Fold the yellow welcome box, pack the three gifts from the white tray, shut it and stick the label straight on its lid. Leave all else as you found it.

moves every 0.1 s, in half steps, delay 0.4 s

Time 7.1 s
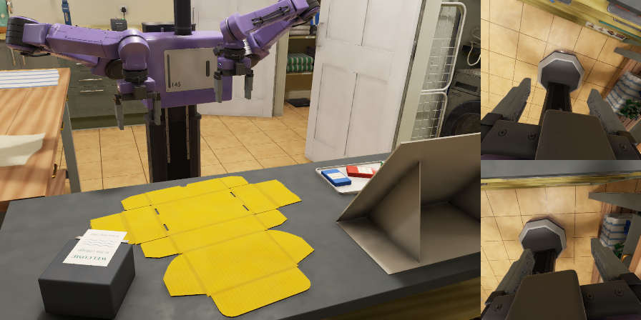C525 R430600521500600500411500454094e349543542 L497591561500600500411500454094e555522620

hold
R500496500 L500496500
R500482500e500484500 L500482500e500482500
R500464500e500464500 L500464500e500464500
R500446500e500448500 L500446500e500448500
R501434502e501438502 L501434502e499440503
R501432502e501438502 L501432502e499440503
R500436500e501440502 L500436500e499440503
R500442500e500444500 L500442500e500444500
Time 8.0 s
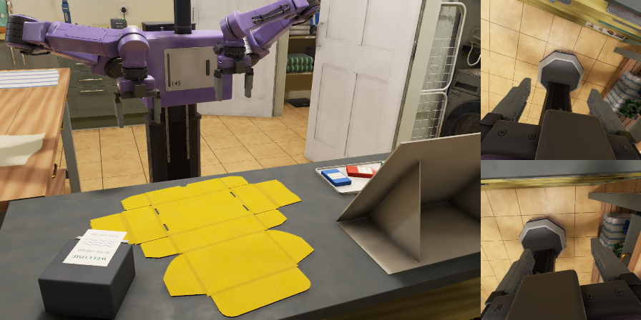C525 R430597520500600500411500454094e349538542 L497588561500600500411500454094e555517620

R500446500e500446500 L500446500e499444498
R500448500e500446500 L500448500e501446497
R500456500e499448498 L500456500e501448497
R500470500e499462498 L500470500e502460495
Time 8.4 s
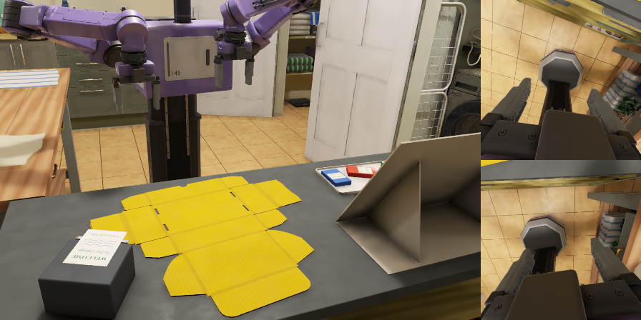C525 R430586521500600500411500454094e349528543 L497577561500600500411500454094e555507620

hold
hold
L500500500
hold
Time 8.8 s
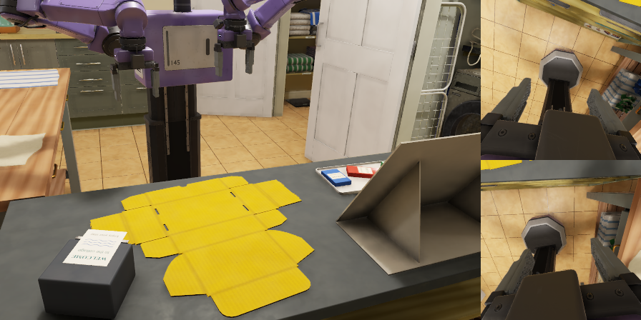C525 R430579521500600500411500454094e349522543 L497569561500600500411500454094e555501620

hold
hold
L501498497497498499500
L504500486493496499500
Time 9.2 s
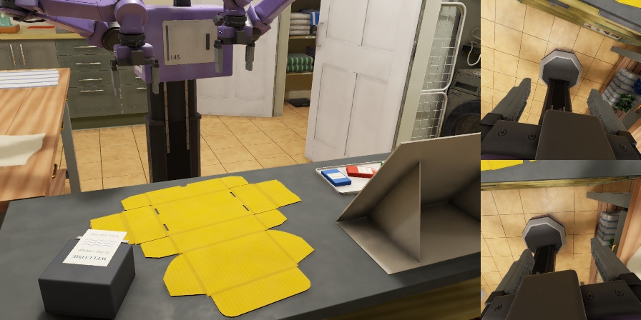C525 R430577521500600500411500454094e349519542 L497568561500600500411500454094e556498620

L507502471487492498500
L510502456478488498500
L514502441471482497500
L516498428462478497500
L517494414455476501500
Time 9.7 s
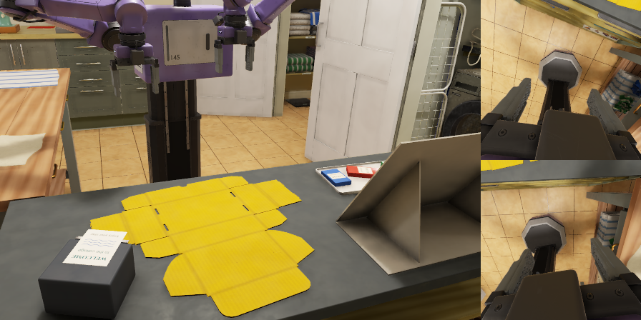C525 R430577521500600500411500454094e349519542 L497568560500600498412499453094e556498620

L518486402447474503500
L515478392443474508500e499500503
L510468386437474513500e497498504
L502456385433478520500e499498503
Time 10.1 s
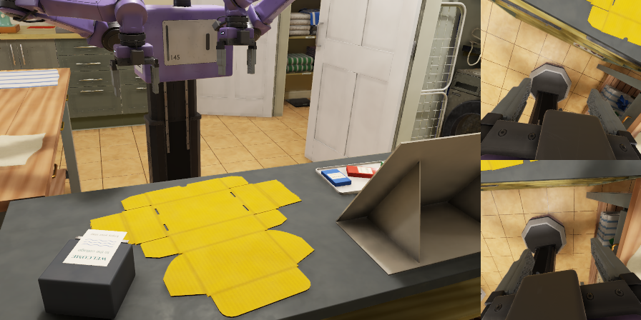C525 R430577521500600500411500454094e349519542 L499568551503598482417492445094e555498619

L493444388432482525500e502500504
L483436396434490533500e502500504
L468432406435498539500e502500504
L456430422440508545500e502500504
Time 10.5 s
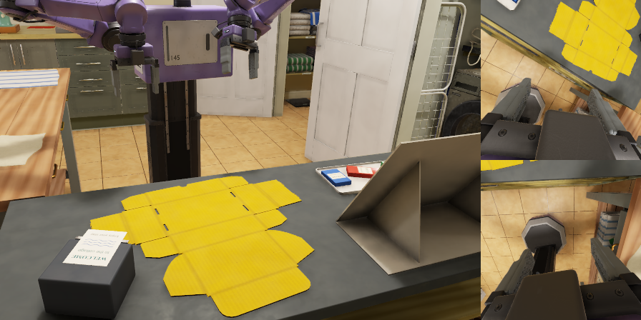C525 R430577521500600500411500454094e349519542 L502564531503586449428466439094e555498619

L441432441448518548500e504500503
L429442465460528548500e504502503
L421454488472538549500e504502503
L418474512485546544500e505504502
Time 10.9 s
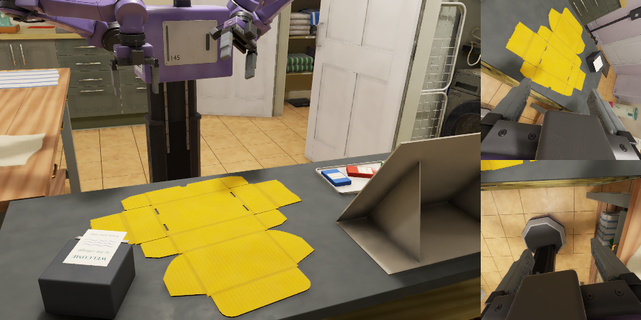C525 R430577521500600500411500454094e349519542 L499555516493565424439438452094e555498620

L420494536500552538500e506506503
L429518558513554529500e509508504
L445544575527556517500e511510503
L465566587537552505500e512510505
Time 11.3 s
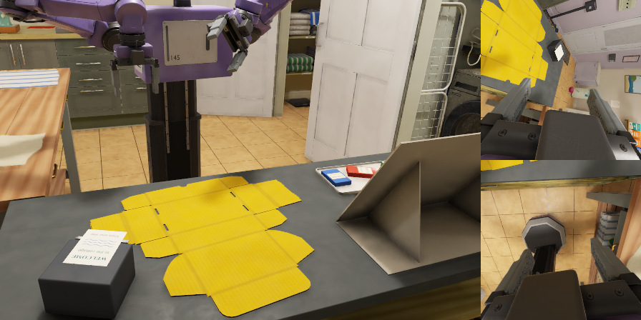C525 R430577521500600500411500454094e349519542 L488546510467541415454415477094e555498620

L494588594547548491500e514512504
L524606596553540476500e515514508
L556616592555530464500e517516507
L584622585553520451500e518516508
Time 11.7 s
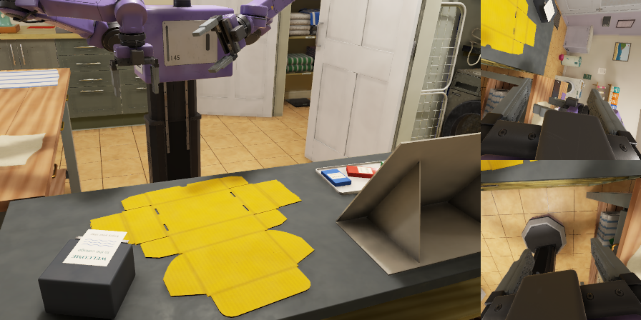C525 R430577521500600500411500454094e349519542 L476550520435540436461409482094e557499621

L612620574549508442500e518516508
L632614561543498436500e518518508
L648600548537490433500e516516509
L653584536530482432500e514516509
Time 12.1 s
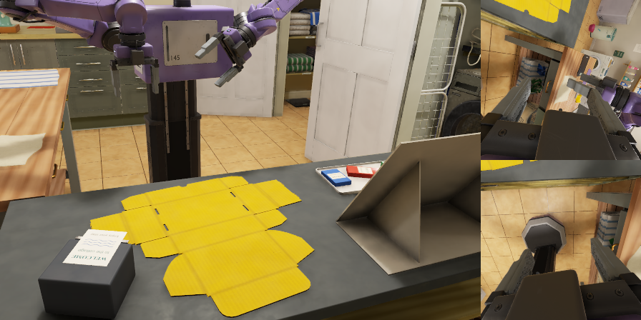C525 R430577521500600500411500454094e349519542 L480565534432562461446422469094e559501621

L655566526523478433500e513514507
L648550518516476437500e511512508
L635534512510476442500e510510506
L621522506505478450500e507508505
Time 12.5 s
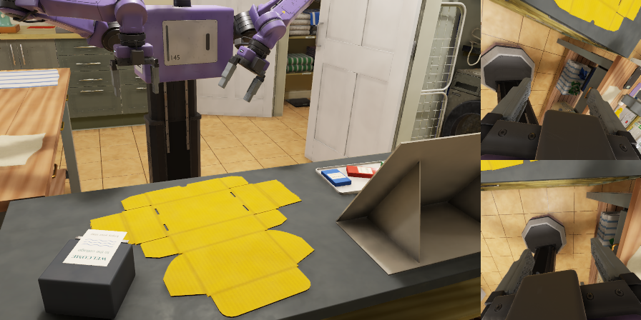C525 R430577521500600500411500454094e349519542 L500583544458588479425453453094e562504623

L601512503502480458500e506506503
L582506501500484466500e505504504
L560502502498488474500e504504503
L537500501498492483500e501502502
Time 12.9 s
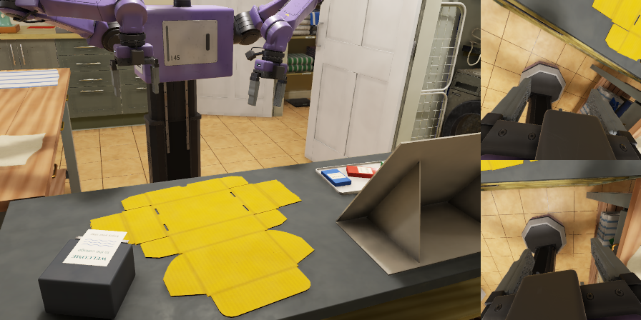C525 R430577521500600500411500454094e349519542 L526592547495599485422487439094e565507625

L519500501
hold
hold
hold
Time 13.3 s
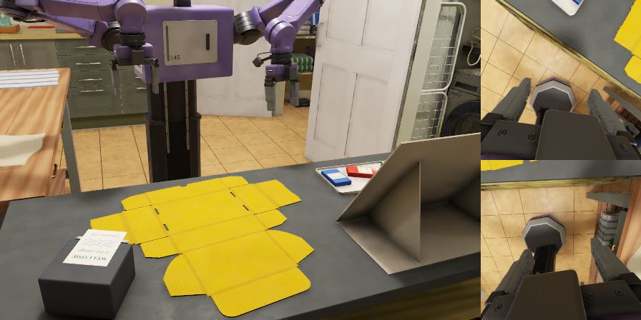C525 R430577521500600500411500454094e349519542 L537592547511598485425498433094e566508625

B501500499
B509500492
B523500480
R500502496 L499502494 B538499466
B550498455
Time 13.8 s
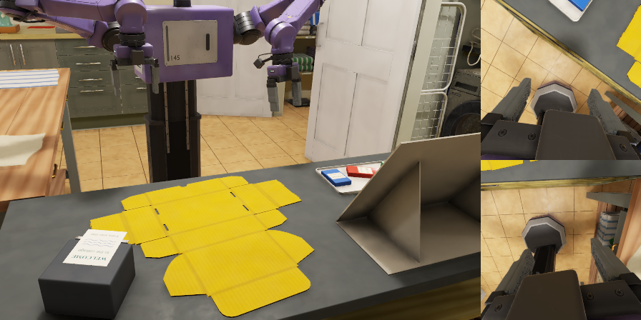C525 R430577521500600500411500454094e349519542 L538592547514598485426500432094e566508626

R501506488 B559497448
B563497446
B561497448
B554498453
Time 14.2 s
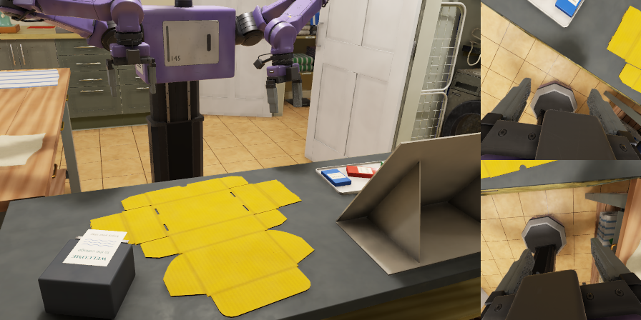C525 R428576516500600499409500458094e348519540 L537592537513598483423499436094e569508613

B544498461
B531499473
B516499487
R501496506 L502496508
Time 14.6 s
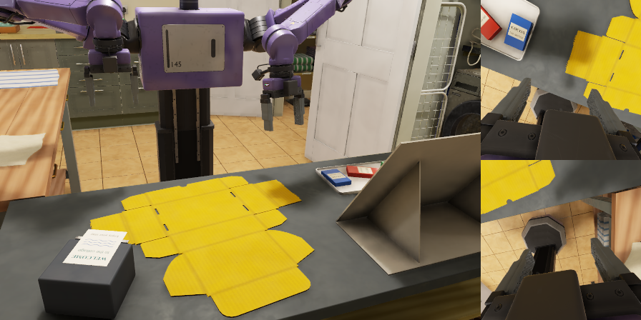C525 R419577493500600500403500474094e344520531 L530593496510598482414500450094e574508563

hold
hold
R500500500
hold
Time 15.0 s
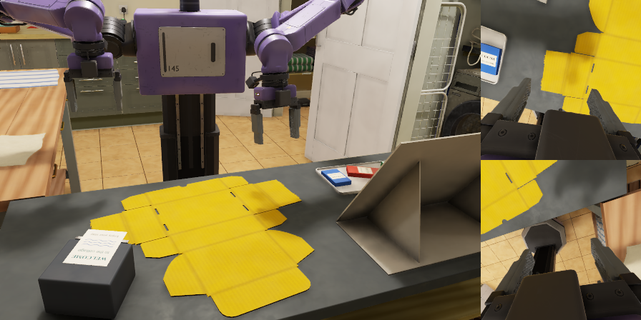C525 R414578484500600501402500480094e342520529 L525593480509598482410500455094e574508548

hold
hold
hold
hold
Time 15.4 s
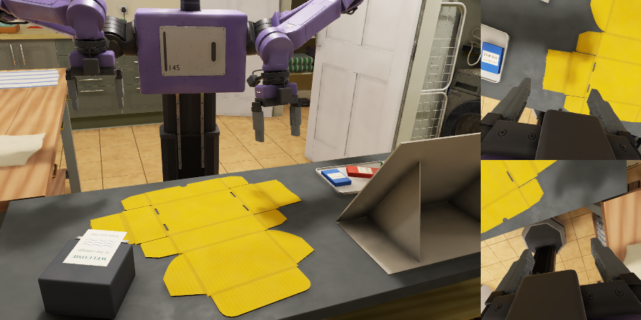C525 R415577486500600500402500480094e343519529 L526592482509598481411500455094e574508549

hold
hold
R514510470497496499460 L506508481500500500460 B500500500
R531522438495492498460 L512514467500500500460
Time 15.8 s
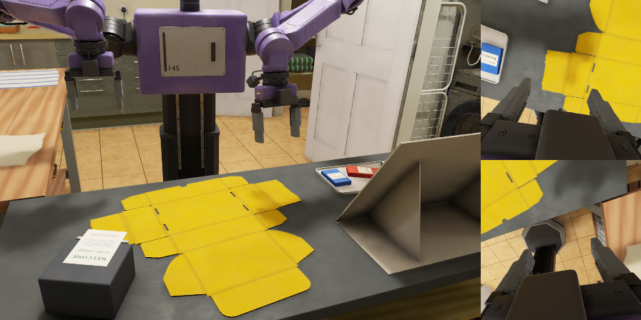C525 R414577486500600500402500480094e343519529 L526592481509598481411500455094e574508549

R549536397492490498460 L518522452500500500460
R564546369492488498460e580478412 L518528445500500500460
R570552351491488496460e591492404 L518532445500500500462
R573554348489488497476e598508403 L516532449
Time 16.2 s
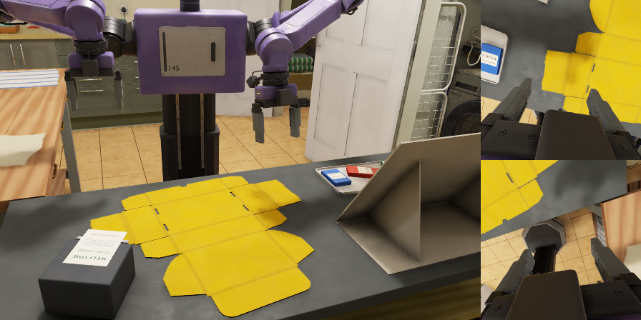C525 R415578484500600499402500479077e345518526 L526593480509598481411500455062e573508548

R573554348488488495500e602520407 L515534451
R574554350488488495500e607534411 L514534454
R574558350488488495500e611544418 L513540457
R575566351488488495500e616558424 L514544458
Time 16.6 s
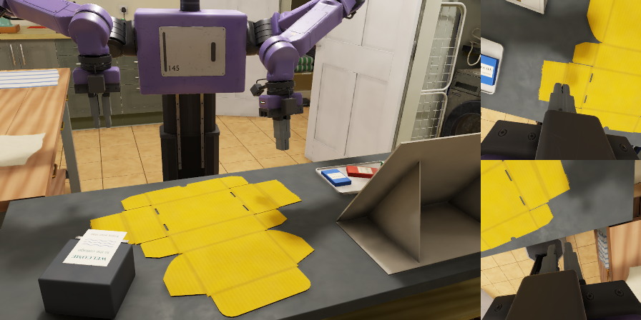C525 R423584466501600496403500474012e355515516 L529597473509598482411500455000e572511544

R570580359488488495500e616574433 L512548464
R563594371488488495500e617588442 L510552468
R550604398488488495500e593590462 L509554475
R536602427489488497500e573584475 L506556481
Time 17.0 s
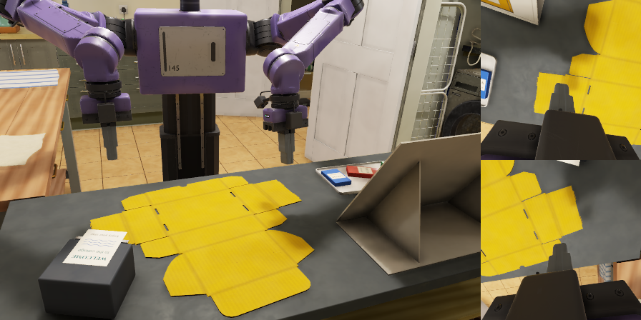C525 R435592442503600492405501468000e372519501 L531602465509598482411500455000e569515538

R520586457487488498500 L505552488
R510564476489488497500 L501544493
R504536491 L501528497
R501516497495496498500
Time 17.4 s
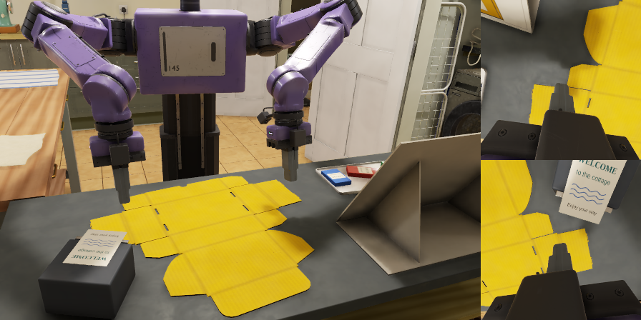C525 R446609419507599487408501461000e394535490 L533612459509598482411500455000e567522533

L500504500
hold
R500500500
hold
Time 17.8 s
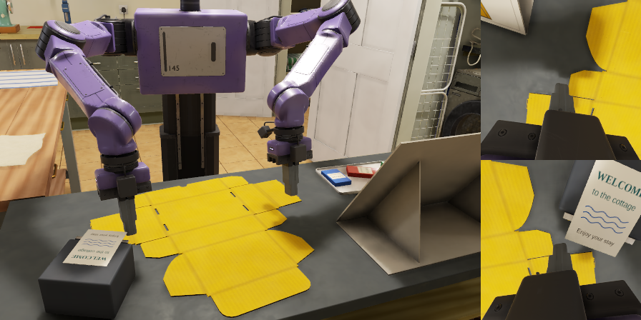C525 R448619415509598483410500456000e396540489 L533619457509598482411500455000e566524531

R503518501 L500508500
R505548502 L497524499e498518492
R508566502499500503500 L496540497502500499500e492526486
R507562501 L495550496e489528483
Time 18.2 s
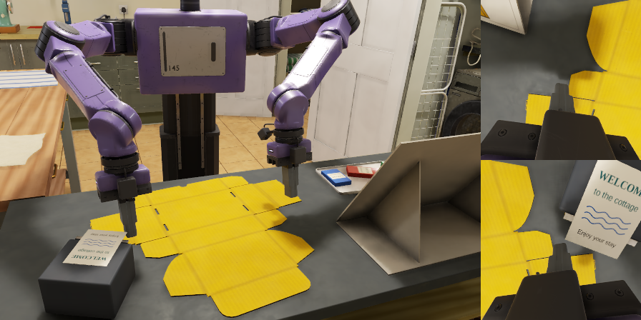C525 R448619415509598482411500455000e396540489 L534619457509598481411500455000e566524531

R505542502 L495548496501500497500e486526482
R504520503498500501500 L496542500
R501508502 L496530500
R501508502 L496524500
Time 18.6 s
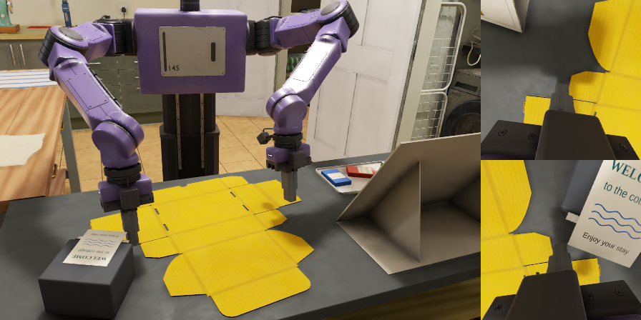C525 R449626415508598482411499455000e397543489 L533623457510598482411501455000e566526530

R504508503 L496516497
R506508503 L494510497
R512504505 L490504494
R515504508 L485506492
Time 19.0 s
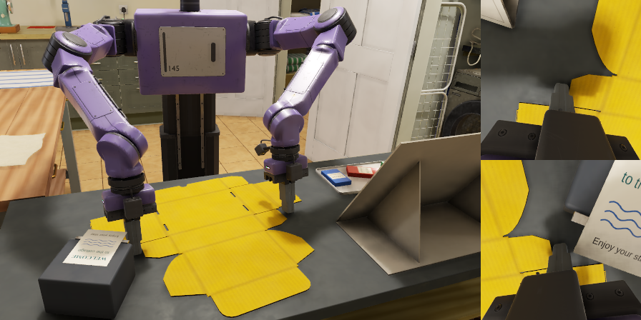C525 R450630415508598481411498455000e399546489 L532630457511598482411502455000e564530527

R515502508 L484502491
R512496505 L485496492
R511486503500500500500 L486488491500500500500
R512476505499500503500 L487476493503500496500
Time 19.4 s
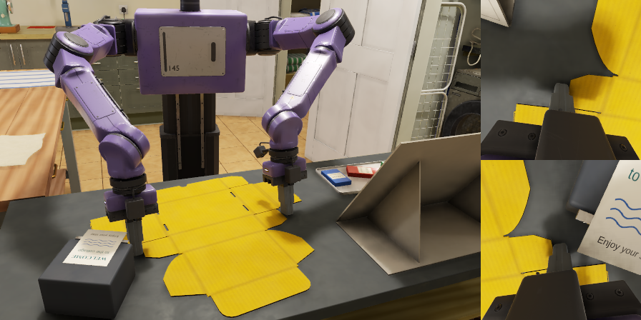C525 R451631416507598480411498455000e400546489 L532631457511598482411502455000e563531526

R516466509497500506500 L486466494505500493500
R522462511493500513500 L481460494507500487500
R525460514492498515500 L476458490506500486500e465484485
R531462515492498515500 L471460488508500485500
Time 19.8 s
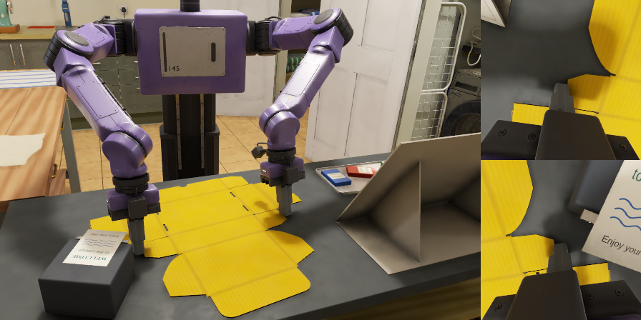C525 R451630416506598480411496456000e400544489 L531630456513598483411504455000e561530525

R528472514495500512500 L473468487505500488500
R524484510498500505500 L478482489
R509504504503500496500 L491500496497500504500
R494522497507500487500 L506518503493500513500
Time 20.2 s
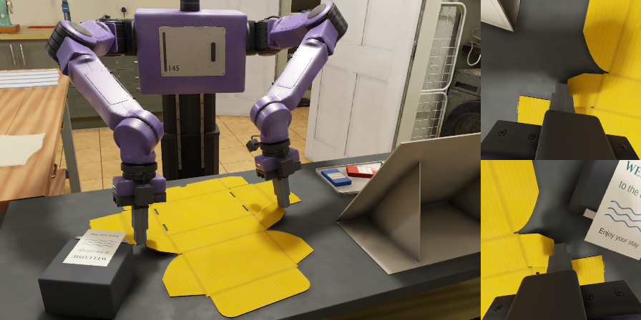C525 R453623417497597475411485456000e403538489 L529623455522597488412515456000e555527523

R482538492512500480500 L518534508491500521500
R476548488514500475500 L525544514489500526500
R477550487513500477500e466550500 L524546512490500524500
R484548491508500485500 L519546510492500515500
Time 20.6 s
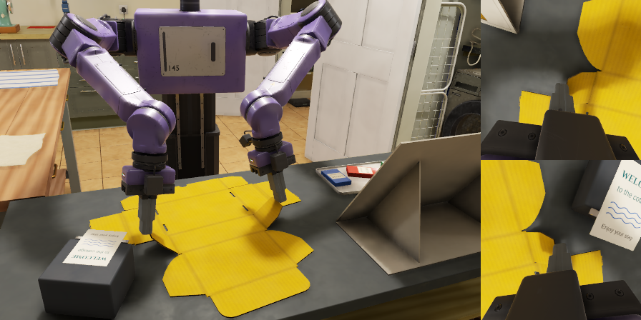C525 R455620418494596473412482456000e405536489 L527621454525596489412518456000e552526522

R494536497504500491500 L506536503496500509500
R506520503502500495500 L492520498498500505500
R514496509 L485494492497500504500
R519468510501500497500 L480468492e499488503
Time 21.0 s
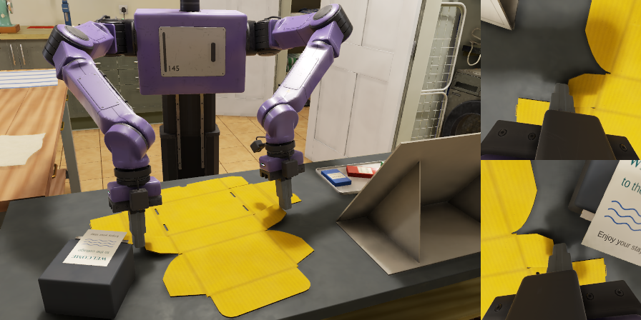C525 R451627416506598480411496455000e400542489 L531627456513598483411504455000e560529525

R525444514 L476446488e498478505
R537430519503500496500 L464430483497500504500e494478501
R549432524503500494500 L451432476497500506500
R559442530505500488500 L441442470495500512500
